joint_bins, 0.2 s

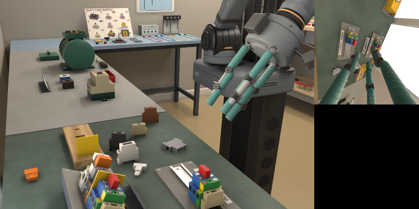R joints -49 -34 24 99 -68 73 118, 395 482 214, 65 1 -76, 37 87 33, 43. Torso joints 686. Base. Camera 756 975 437, -37 -86 -35, -92 40 1

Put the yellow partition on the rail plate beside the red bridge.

127 129 128 128 128 128 127 86 114 128 128 128
